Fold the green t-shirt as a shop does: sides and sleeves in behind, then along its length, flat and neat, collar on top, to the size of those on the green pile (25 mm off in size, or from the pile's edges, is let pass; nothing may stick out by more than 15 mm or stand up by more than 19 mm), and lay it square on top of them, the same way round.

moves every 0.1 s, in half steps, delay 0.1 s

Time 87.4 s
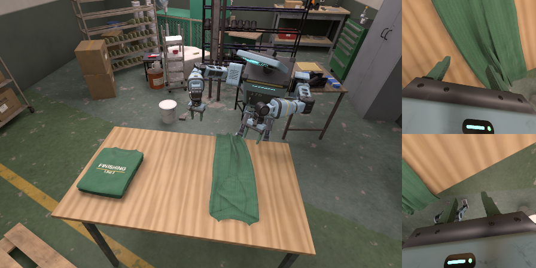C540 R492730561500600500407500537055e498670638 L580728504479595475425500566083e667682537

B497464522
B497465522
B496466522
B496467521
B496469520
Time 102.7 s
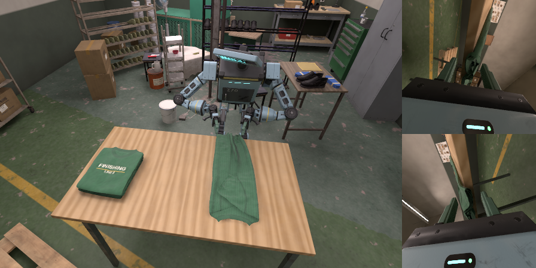C540 R534759565509520402498598520055e458744650 L581758558461520410492402481058e677740592

R500500465498506498500 L475498472498494500500
R498500466498506498500 L476500470498494500500
R496498466498506500500 L480498465498496500500
R496498468498506500500 L484500466498496502503e477494488
R497500474 L491500471498496502500
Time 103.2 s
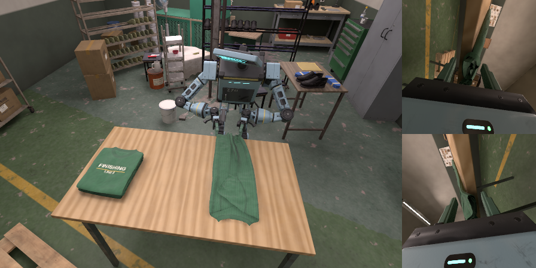C540 R534759556504518402499598518055e462747646 L574758550466518408494402483058e669741590

R496500480500502500500 L494500479498496500500
R498500490500502500500
L500498498500500500500
R500500500
R500500500500500500497 L500500500500500500497
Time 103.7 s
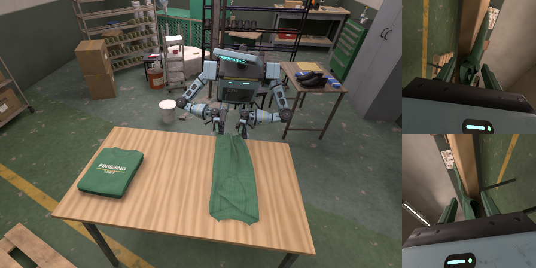C540 R534759551502518402500598518055e464748643 L573758545468517407495401484061e666741588

hold
hold
R500500500500500500497 L500500500500500500497
hold
R500500500500500500497 L500500500500500500497
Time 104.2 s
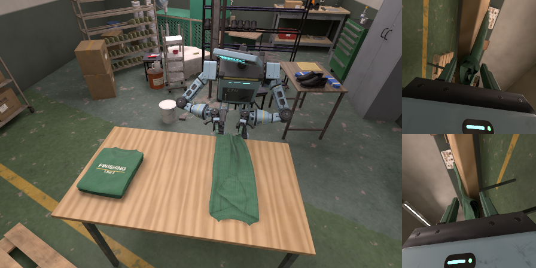C540 R533759551502518402500598518049e464748643 L573758545468517407495401484055e666741588

hold
R500500500500500500497 L500500500500500500497
hold
R500500500500500500497 L500500500500500500497
hold
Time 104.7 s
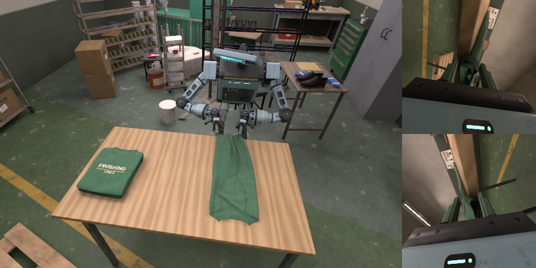C540 R533759551502518402500598518043e464748643 L573758545468517407495401484049e666741588

R500500500500500500497 L500500500500500500497
hold
R500500500500500500497 L500500500500500500497
hold
R500500500500500500497 L500500500500500500497
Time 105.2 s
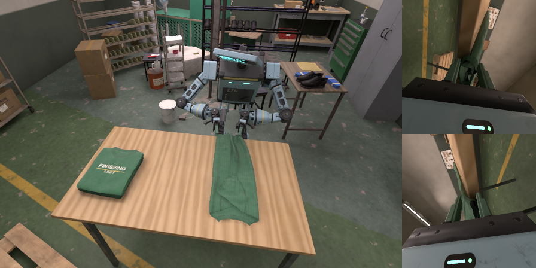C540 R533759551502518402500598518034e464748643 L573758545468517407495401484040e666741588

hold
R500500500500500500497 L500500500500500500497
hold
R500500500500500500497 L500500500500500500497
hold
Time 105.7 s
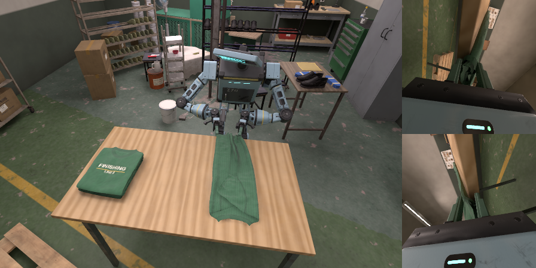C540 R533759551502518402500598518028e464748643 L573758545468517407495401484034e666741588

L500500500500500500497
hold
hold
R500500500500500500497 L500500500500500500497
hold
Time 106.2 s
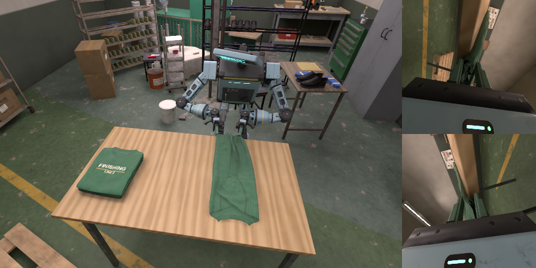C540 R533759551502518402500598518025e464748643 L573758545468517407495401484028e666741588

R500500500500500500497 L500500500500500500497
hold
R500500500500500500497 L500500500500500500497
hold
R500500500500500500497 L500500500500500500497
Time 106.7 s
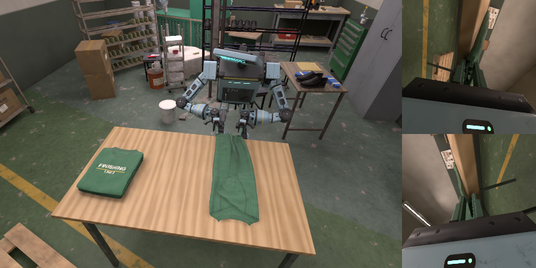C540 R533759551502518402500598518016e464748643 L573758545468517407495401484019e666741588

hold
R500500500500500500497 L500500500500500500497
hold
R500500500500500500497 L500500500500500500497
hold
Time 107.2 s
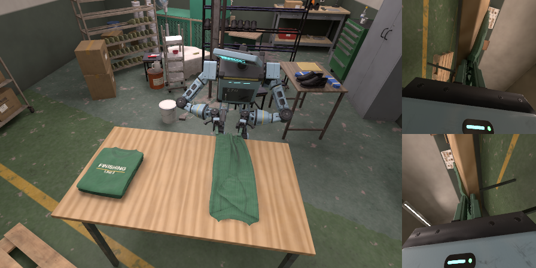C540 R533759551502518402500598518009e464748643 L573758545468517407495401484013e666741588

L500500500500500500497
hold
L500500500500500500497
hold
hold
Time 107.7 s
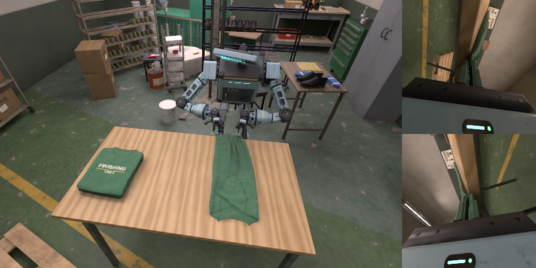C540 R533759551502517402500598517005e464748643 L573758545468517407495401484005e666741588

hold
L504500499
L508500499500500500507
L512498498
L516498499
R502502502 L520498498
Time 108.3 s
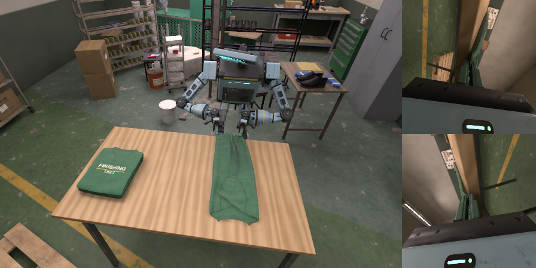C540 R533759551502517402500598517005e464748643 L575757545468517407495401484005e668740589

L522498498
L524498496
L524498498
R502500500 L526500497
R502500500 L526500497
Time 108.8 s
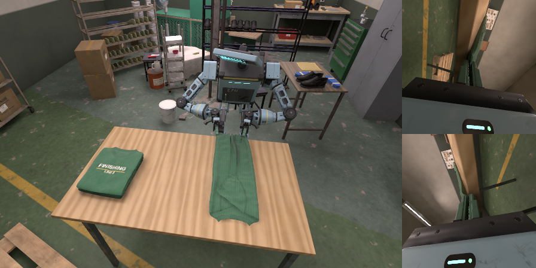C540 R534759552502517402500598517005e464748643 L581757545468517407495401484005e674739590

R502500500 L524500498e523486502
R502500500 L524502498
R502500500 L524502496
L526502497
R502500500 L524502498
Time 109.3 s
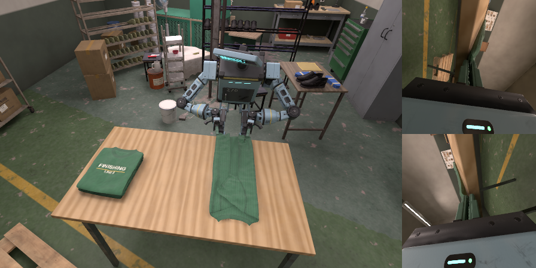C540 R534759552502518402500598518005e465748643 L588757544468517407495401484005e681736592

R502500500 L524502498
R502500500 L522502496
L520502496
L514502498
L510500498
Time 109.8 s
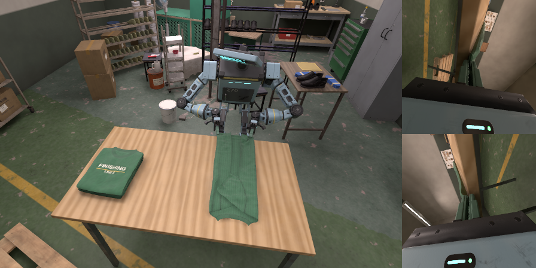C540 R535759552502518402500598518005e465748643 L593758543468517407495401484005e687734594

L506500499
hold
hold
L498500500
L496500501502500500515
hold
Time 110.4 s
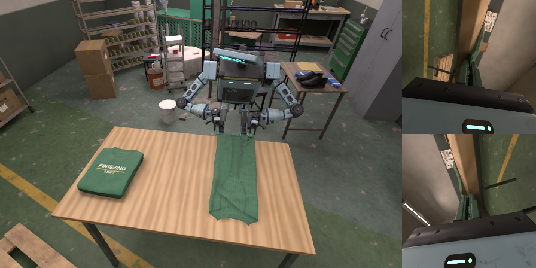C540 R535759552502518402500598518005e465748643 L594758543468517407495401484005e688734595

hold
hold
L498500500500500500520
L499500504
L501500506500498500516
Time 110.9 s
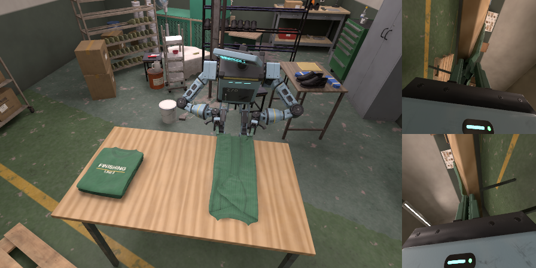C540 R535759552502518402500598518005e465748643 L594758543468518407495402483027e687734594

L501500506
L501500508
L502500514
L502500520e502502502
L501498528e502502502
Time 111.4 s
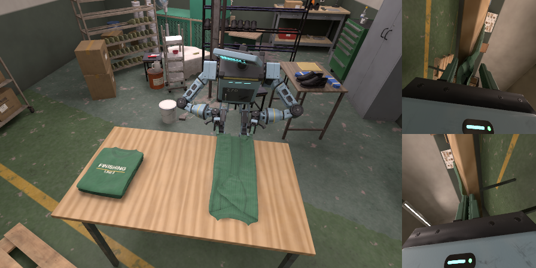C540 R535759552502518402500598518005e465748643 L594758545468517407495402483050e688735595

L502496534e503506506
L500494535e501508506
L496492533e498508502
L493492528
L494492521
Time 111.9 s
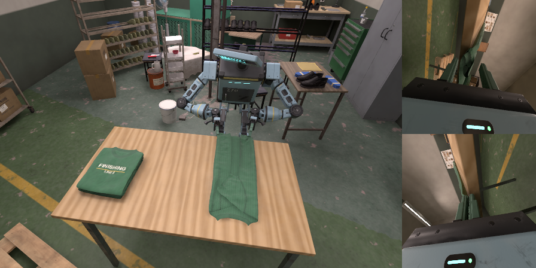C540 R535759552502518402500598518005e465749643 L594756554468518407495402483050e687736596

hold
hold
L500500500
L500500500
R500500500500500500515
hold
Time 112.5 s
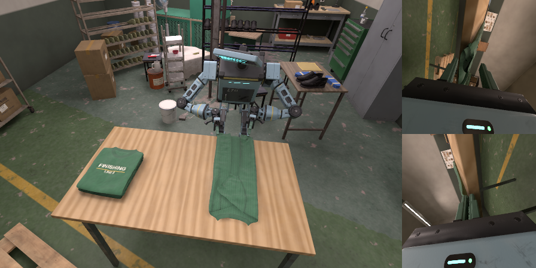C540 R535759552502518402500598518005e465749643 L593755557469518407495402483050e686738596

hold
hold
R500500500500500500520
R501500504
R501500508500500500516e496496499
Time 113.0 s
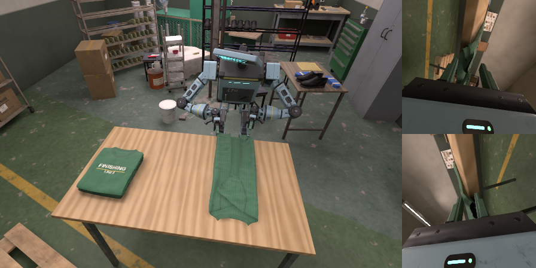C540 R535759552502518402500598518034e465749643 L593755557469518407495402483050e686738596

R503500516
R504500524
R507500539
R509500549
R506500546
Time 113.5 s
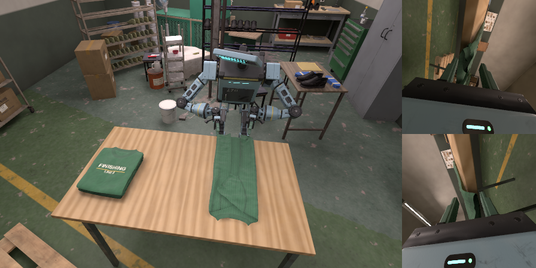C540 R536759558502518402500598518050e464749645 L593755557469518407495402483050e686738596

R504500534
R503500518
hold
hold
R502500502501498504500 L500500502499504496500
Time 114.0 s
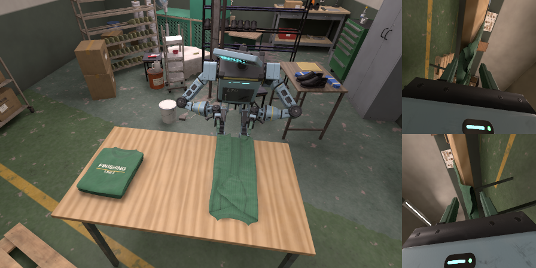C540 R537759565502518402500598518050e464750649 L593755557469517407495402483050e686738596

R503498504501494508500 L500500502499506492500
R501496504502492514500 L503498504498508486500
R503496504504490520500 L501498506498510480500
R503496506504486524500e481474487 L501498506498514476500
R503496508505484526500 L503498506495516472500
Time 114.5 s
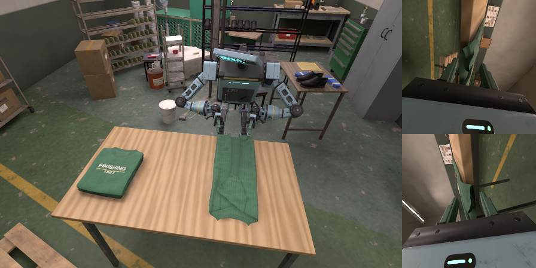C540 R537758566505520402488597519050e462748648 L593755558465520408484402485050e688735596

R503494508505482528500 L503498508495516470500
R503496508505482530500 L501498508495518470500
R503494508503482528500 L501500506495518472500e514464489
R505494507501482528503 L503498506493518473503
R503496506501482528500 L503498506493518473500
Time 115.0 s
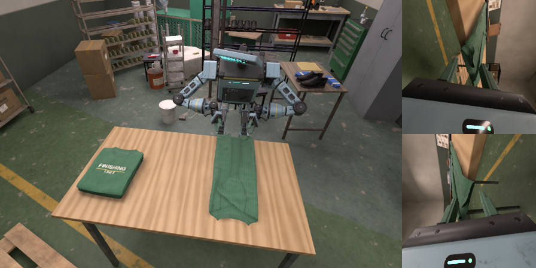C540 R538757568515526405460590519050e456740646 L594755560457526414456410495050e693727594

R503496506501480528500 L503500506493520473500
R503496506501480528500 L501498506493520473500
R503496506501480526500 L501498506491520473500
R503496506501480526500 L503500506491520475500
R503496506499480527500 L503500506491520475500
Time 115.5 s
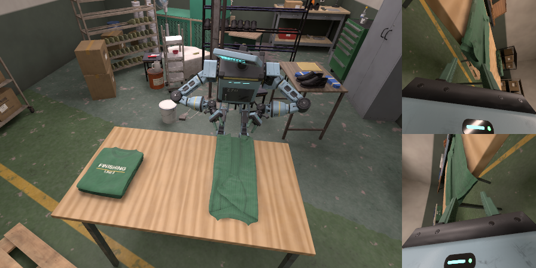C540 R539756570524532408435575509053e452733644 L595754561449532420435425511053e697719593

R505496505499480527500 L501500504490520475500
R503496504499478527503 L501498504490522475503e509464496
R503496504496478525500 L503500504490522475500
R503498504496478525500 L501498504490522477500
R503498504496478525500 L501500504490522477500
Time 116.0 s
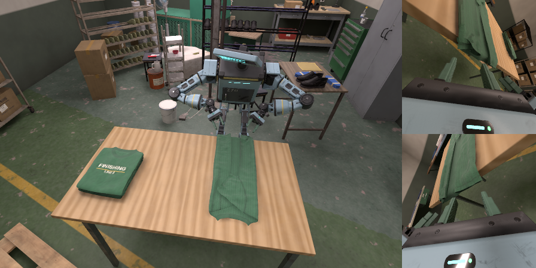C540 R540755571532538413418558495056e449725643 L595754562443537427424442530056e700710593

R503496504496478525500e489468494 L501500504488522478500
R503496504494478525500 L501500504488522478500
R503498504494476523503 L500498502488524478500
R502500502494476523500 L500500502488524478500
R500498502494478523500 L502500502486522480503
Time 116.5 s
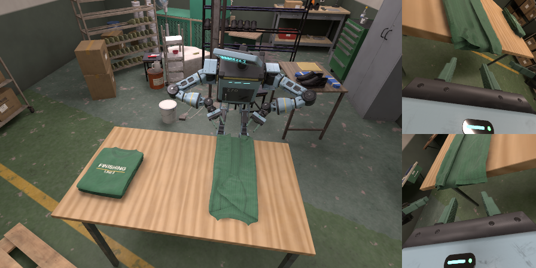C540 R541754572541543420410534472056e446718642 L595754564436543436423466554056e702702593

R502498502494478523500 L502500502486522480500
R502498502494476521500 L500500502486524480500
R502498500492476522500 L500500502486524480500
R500500500492476522500 L500500500485524482500e507484505
R500500500492474522503 L500500500485526482500e510490508
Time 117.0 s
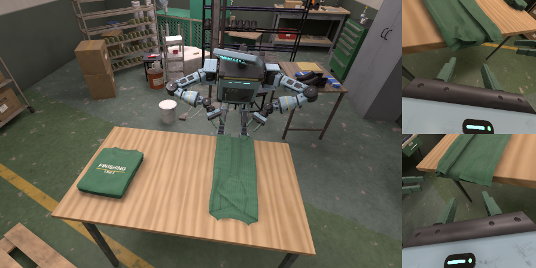C540 R541754572548548426414511451059e444711642 L596754564432548444433489573059e703695593

R502498500490474522500 L502500500485526482503e508492509
R502498500489476520500 L500500500485524482500e505486503
R502500500491478518500 L500500500485522484500e500490502
R500500500494486511500 L500500500490514492500
hold
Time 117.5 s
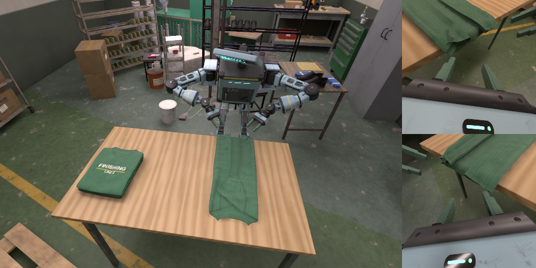C540 R542754572554552434427489432062e444705640 L596754564428552453452511587062e704692594

L500500500
L500500500502500500500
hold
hold
R502502500496488509500 L498500500493512493500
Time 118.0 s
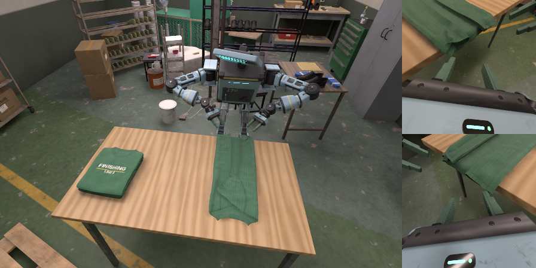C540 R542754573555552434429487431062e443704640 L596754564428552454454512588062e704691594

R502502498491476518503 L498500500485522486500e495484497
R502500498489474518500 L498500498483526485500
R502500498489474518500 L500502498483526487503
R502500500489474518500 L500502500483526487500
R500500500489474518500e507460482 L500502500483526487500
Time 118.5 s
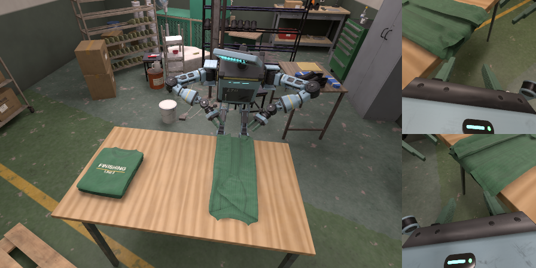C540 R542754572559555441446473420065e444698638 L595754564426555461472527592065e703686593

R500502498487474517500 L500502498483526487500
R502502498487472517503 L500502498483526487503
R502502500487472517500 L500502498481528487500
R504502499487474517500 L500502498482528489500
R502502498486474515500 L500502498484528489500
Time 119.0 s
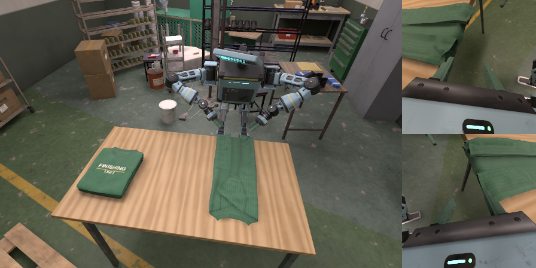C540 R542755572564559450474456414068e446688633 L595755564425559471500545589068e699678591

R501502496488472514503e523448471 L498502498484526489503
R502502498486472515500 L498502498482526491500
R502504498486474515500 L500504498482528491500
R502504500486474513500 L500504500482528491500
R500504498486472513503 L500502498482528493503
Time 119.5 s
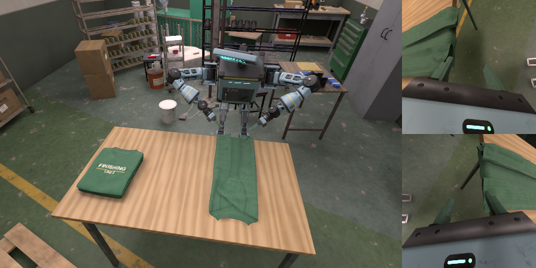C540 R542755571567562459503443418071e451677627 L595755563424562481528558577071e695673589

R502504498486474513500 L499502496484526493500
R503502495491484508500 L499502496484526493500
L498502498489518496500
hold
hold
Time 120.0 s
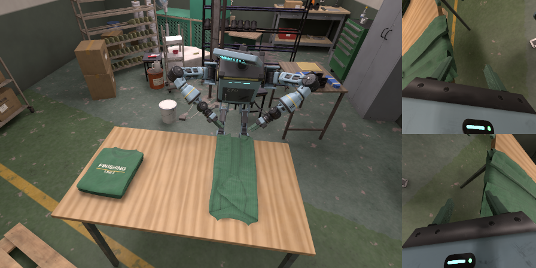C540 R543756571568564466522437426074e455671623 L595756563425565489548565559074e692671588

L500500500500504500500
R502500500500498498500 L500502500502508498500
R502502500 L500502500502506498500
R500502500500500500500
hold
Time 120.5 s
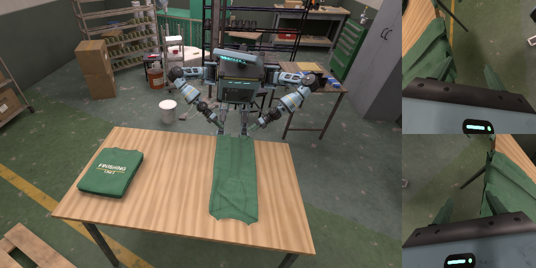C540 R543756571569564466522436426074e455672623 L595756563425566492551564557074e692671587

hold
hold
R498502500
hold
hold
hold
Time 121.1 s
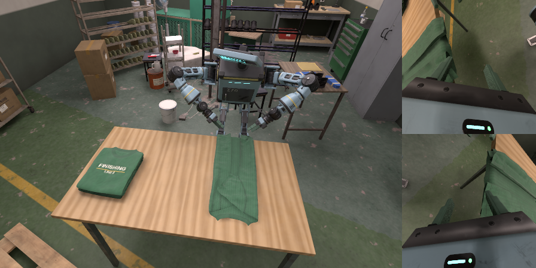C540 R543757571569564466522437426074e455672623 L595756563425566492551564557074e692671587

R500500500500500502500
hold
hold
R500500500
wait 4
R500500500500500500503e494510503 L500500500500502500503
R504502501504494499500e510494490 L500500500500506498500
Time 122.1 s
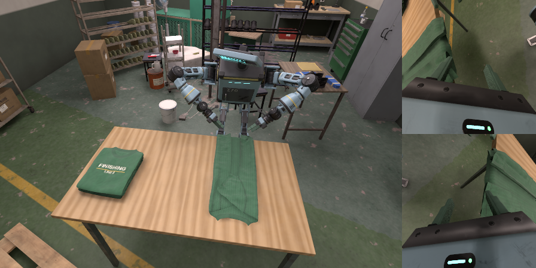C540 R542757571568565466523437426074e456671622 L595756563425566492551564557074e692671587

R498502500507488503500e514486489 L498500498500510498500
R493502497507486505500e502500498 L498502498500514498500
R491502497507484507500e480536512 L498504500499516496500
R494504499507480507500e441638545 L498502500501518494500e493508493
R491508496508476509504 L498504498499522494504
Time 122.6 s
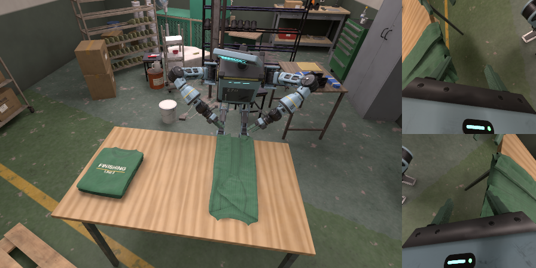C540 R544756571572566477531440426077e456672622 L594757563427568501559563550077e690671586

R475514484503478516500 L499506496499522496500
R472514481497482515500 L499506494495520497503e501524494
R494508491491482506500 L499506494490516500500
R503504495484482503503 L501504496486514502500e508522501
R502504498482484501500 L499502496486514502500e515526503
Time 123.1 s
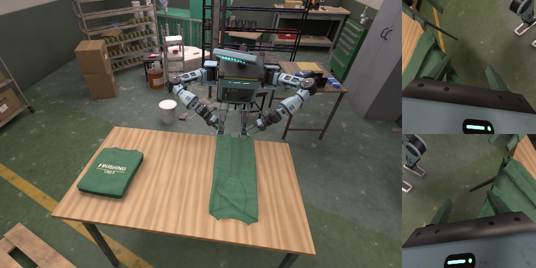C540 R542758569570571489549442435084e451690625 L594758561430570511569563535083e690676585

R500502498484484501500 L500502498486514502500
R499502496484484503500 L499502496486514502500e511526502
R500502498484484503500 L500502498488514502500
R500500498484484503500e498506502 L500500498488512502500e509518503
R500500498484484503500 L500500498486512502503
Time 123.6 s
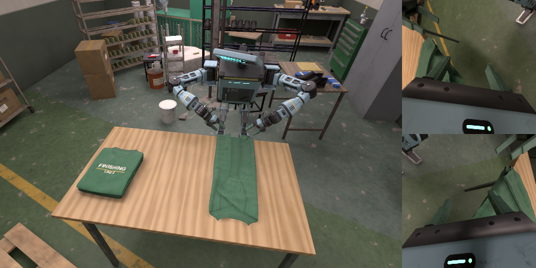C540 R542759568570571489558435452084e451693625 L594759561430570511571568519083e693683585

R500502498482484501500 L500502498486512502500
R500502498482484501500 L500502498488512502500
R500500498484484503500 L500500498488512502500e507516503
R500500498484484503500e502502498 L500500498488512502500
R500500498484484503500 L500500498488512502500e502516502
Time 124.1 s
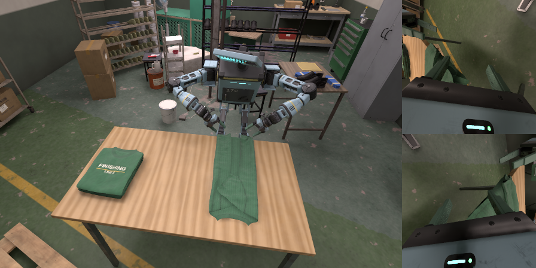C540 R542759568570571489567430474084e450695625 L594759560430570511571571501086e694686586

R499500496486486502500 L499498496490510502500
R500504500490488502500 L500504500492508501500
R500500500492492501500
L500498500498502500500
hold
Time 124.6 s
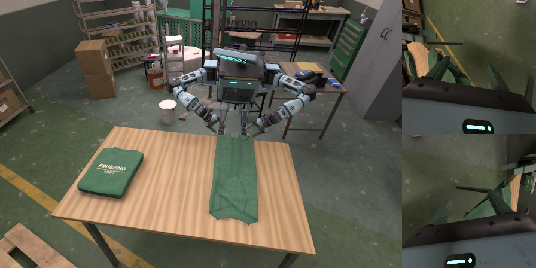C540 R542759567570571489570429489084e451695625 L594759560430570511569571490086e695689586

L500500500
hold
R499500496 L499500496
R500500490 L498500490
R499500482 L495500483
R497500474 L493500475
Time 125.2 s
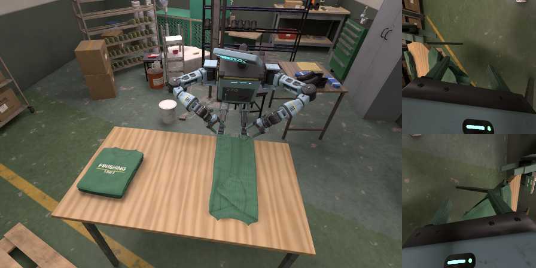C540 R542759566570571489570429489084e451695625 L593759558430570511569571490086e694689586

R499500470 L492500469500500498500
R498500468 L492500467
R498498466 L492500467
R496500468 L494500467
R499500472 L493500473
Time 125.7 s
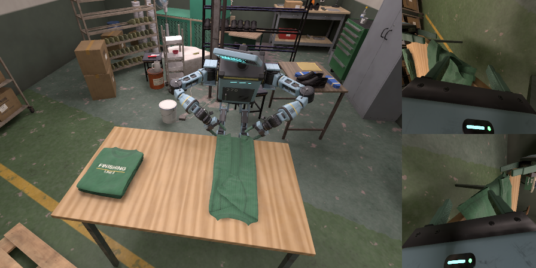C540 R541759557570571489570429489084e454697621 L591759549430571511570571490086e690691583

R498498478 L495500481
R500498486 L498500488
L499498494
R500500500
hold
